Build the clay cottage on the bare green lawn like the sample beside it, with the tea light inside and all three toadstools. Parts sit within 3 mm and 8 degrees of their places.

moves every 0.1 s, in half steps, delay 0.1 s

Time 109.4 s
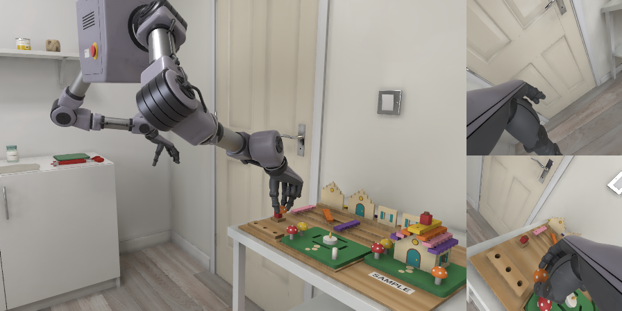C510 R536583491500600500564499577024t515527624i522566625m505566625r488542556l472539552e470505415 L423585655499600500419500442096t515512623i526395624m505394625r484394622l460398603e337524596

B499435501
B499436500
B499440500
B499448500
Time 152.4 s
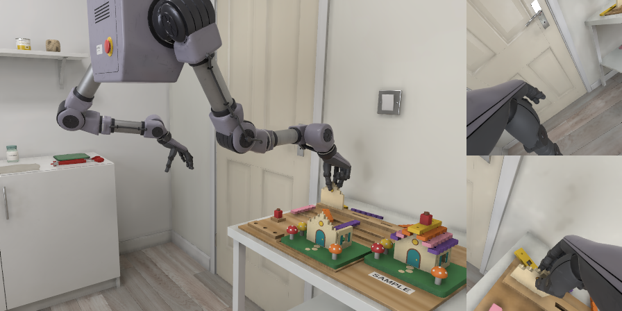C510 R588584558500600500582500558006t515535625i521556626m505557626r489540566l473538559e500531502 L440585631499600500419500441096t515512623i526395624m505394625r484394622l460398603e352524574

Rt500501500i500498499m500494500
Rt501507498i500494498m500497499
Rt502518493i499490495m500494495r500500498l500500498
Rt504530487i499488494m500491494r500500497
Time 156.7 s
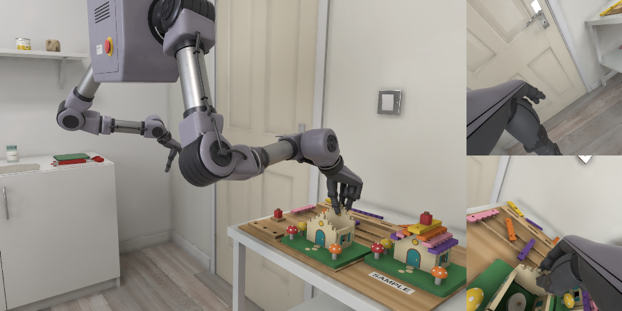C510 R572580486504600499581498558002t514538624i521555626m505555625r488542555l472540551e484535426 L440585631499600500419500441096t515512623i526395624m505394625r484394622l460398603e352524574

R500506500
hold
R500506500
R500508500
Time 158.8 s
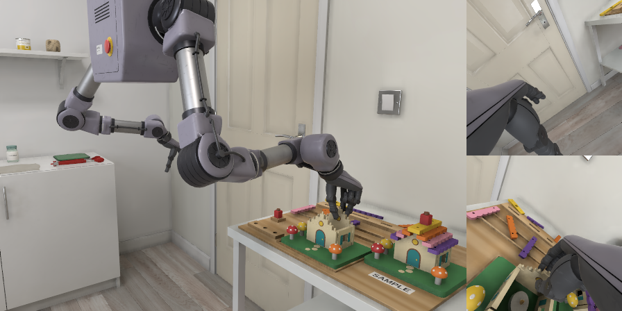C510 R572584486504600499581498558020t515529624i522564625m505564625r488541560l473539554e483535428 L440585631499600500419500441096t515512623i526395624m505394625r484394622l460398603e352524574

R500498500t500499500i500502500m500502500r500499506l500499504
R500494500t500496500i500505500m500505500l500499504
R500484500500502500500t500496500
R501460502500512500500r500500501
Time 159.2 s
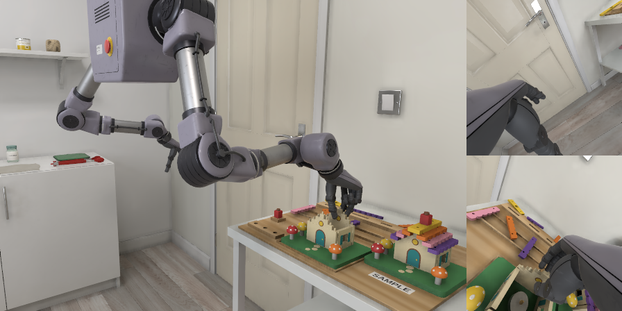C510 R572583486504600499581498558026t515526624i522568625m505567625r489540565l473538558e483535427 L440585631499600500419500441096t515512623i526395624m505394625r484394622l460398603e352524574

R502440506500526500500
R512440521500546500500
R521456534501562502500
R527484548501570502500
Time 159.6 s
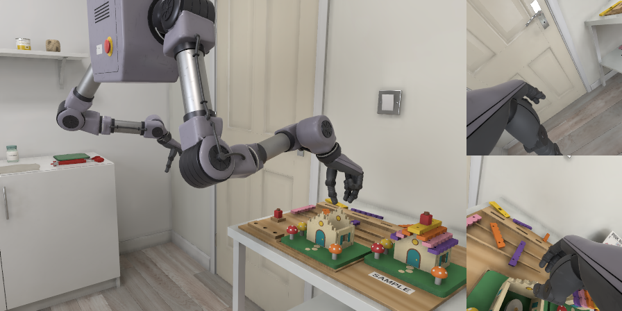C510 R574572488503600498593498537030t515524624i523570625m505569625r489540566l473538559e483537432 L440585630499600500419500441096t515512623i526395624m505394625r484394622l460398603e352524574

R529508549501572502500
R526526546500572503500
R525532545498572501500
R525536545500574500500
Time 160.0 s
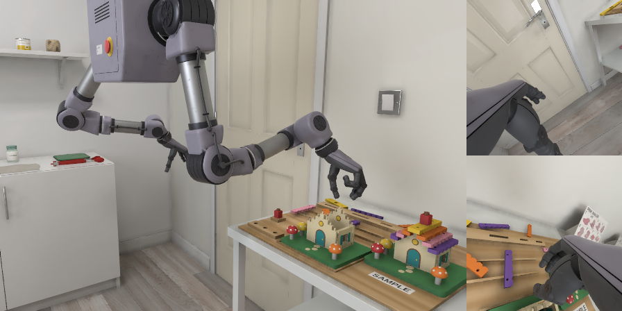C510 R579574497500600499599499487030t515524624i523570625m505569625r489540566l473538559e483544461 L440585631499600501419500441096t515512623i526395624m505394625r484394622l460398603e352524574

R525538545502572499500
R526542543500572500500
R526546543500570500500
R524550537502562499500
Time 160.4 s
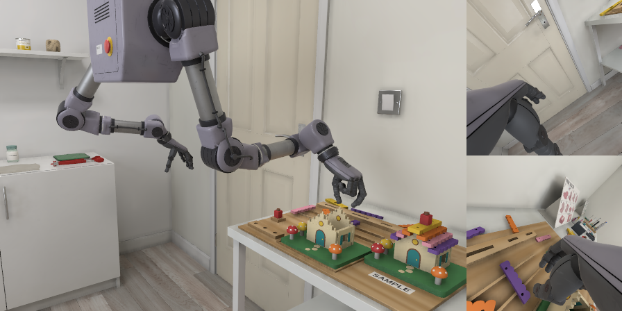C510 R585583508500600499576500435030t515524624i523570625m505569625r489540566l473538559e493539486 L440585631499600501419500441096t515512623i526395624m505394625r484394622l460398603e352524574

R517552530502550499500
R510540515500530500500
R502522506
hold
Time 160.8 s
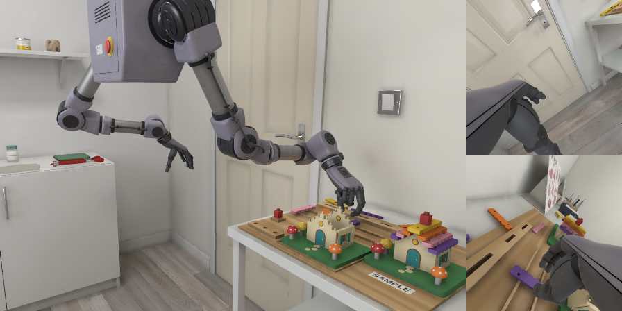C510 R587591512500600500558500418030t515524624i523570625m505569625r489540566l473538559e501534493 L440585631499600500419500441096t515512623i526395624m505394625r484394622l460398603e352524574

hold
hold
hold
R500510500
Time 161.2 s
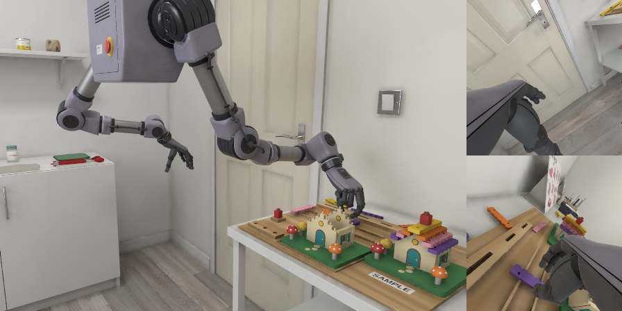C510 R587591512500600500558500419030t515524624i523570625m505569625r489540566l473538559e501534493 L440585631499600500419500441096t515512623i526395624m505394625r484394622l460398603e352524574

R500520500
R503532500
R503536500
R500532500
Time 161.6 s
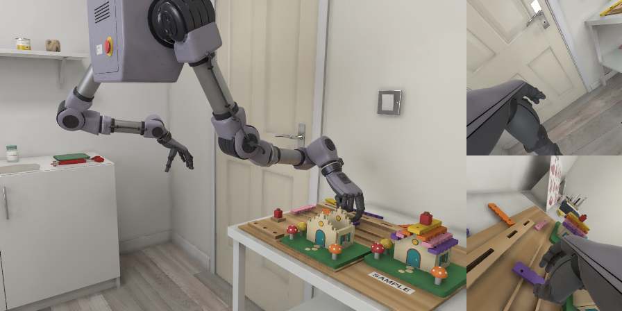C510 R587596512500600500558500419030t515524624i523570625m505569625r489540566l473538559e501534494 L440585631499600500419500441096t515512623i526395624m505394625r484394622l460398603e352524574

R500524500
R500516500
hold
R500502500
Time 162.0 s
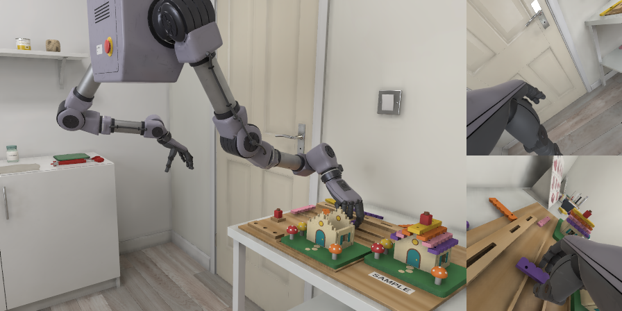C510 R587601512500600500558500419030t515524624i523570625m505569625r489540566l473538559e503533494 L440585631499600500419500441096t515512623i526395624m505394625r484394622l460398603e352524574

R500502500
hold
hold
Rt500502500i500499500m500498500
Rt500506500i500496500m500495500
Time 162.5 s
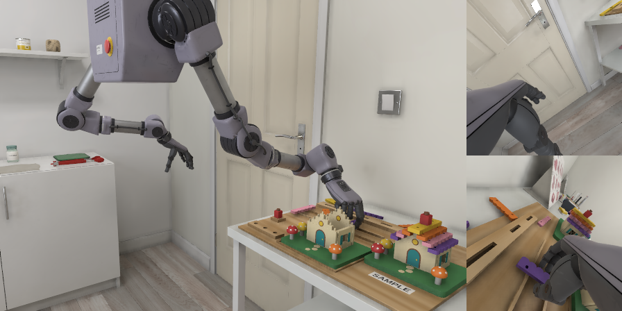C510 R587601512500600500558500419030t515524624i523570625m505569625r489540566l473538559e503533494 L440585631499600500419500441096t515512623i526395624m505394625r484394622l460398603e352524574

Rt500509500i499492500m500492500
Ri499490500m500495500
Rt500501500i500496500
Rt501502499i500500499
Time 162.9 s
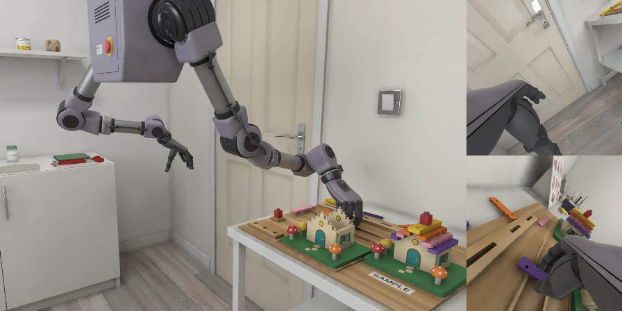C510 R587601512500600500558500419018t514529625i522562626m505563626r489540566l473538559e503533494 L440585631499600500419500441096t515512623i526395624m505394625r484394622l460398603e352524574

Rt501508498i500499499m500497499r500500499l500500499
Rt501510497i500497499m500496498r500500497l500500497
hold
Ri500495499m500495498r500500497l500500498
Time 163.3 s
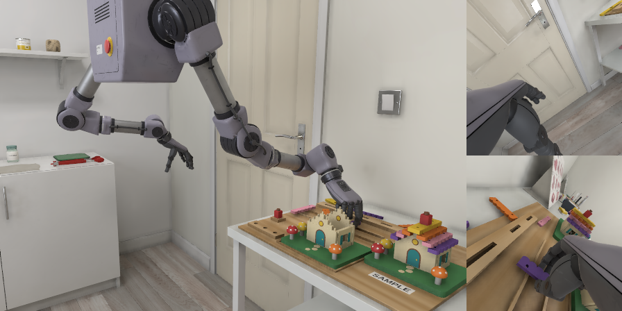C510 R587601512500600500558500419017t515531624i522564625m505563625r489540564l473538557e503533494 L440585631499600500419500441096t515512623i526395624m505394625r484394622l460398603e352524574

Rr500500497l500500498
Rl500500498
Rr500500497l500500498
hold
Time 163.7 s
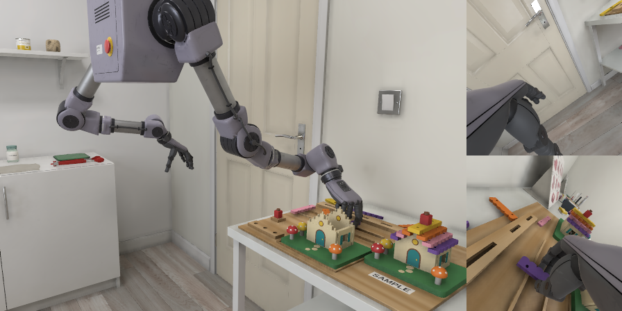C510 R587601512500600500558500419017t515531624i522563625m505563625r489540560l473538554e503533494 L440585631499600500419500441096t515512623i526395624m505394625r484394622l460398603e352524574

R500496500i500496499r500501497l500501498
R500490500
R500472500
R500454500r500501499l500501499
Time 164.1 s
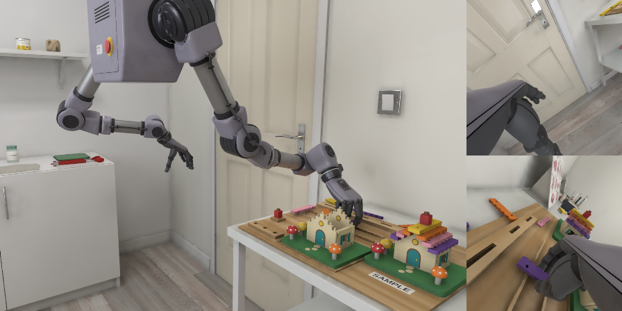C510 R587598512500600500558500419017t515531624i522563625m505563625r488541557l473539552e502534494 L440585631499600500419500441096t515512623i526395624m505394625r484394622l460398603e352524574

R500436500
R500424500
R500430500r500501499l500501499
R500444500
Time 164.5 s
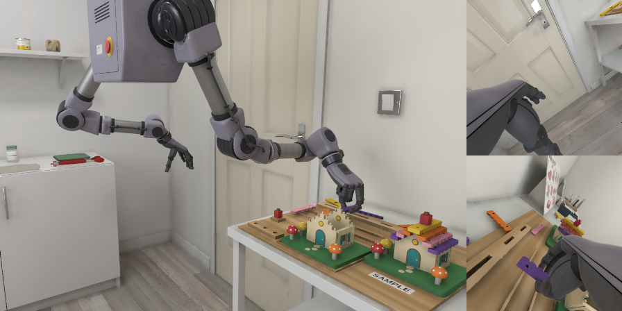C510 R587584512500600500558500419017t515531624i522563625m505563625r488542556l472540551e500535493 L440585631499600500419500441096t515512623i526395624m505394625r484394622l460398603e352524574

R500466500
R500484500
R500494500
hold
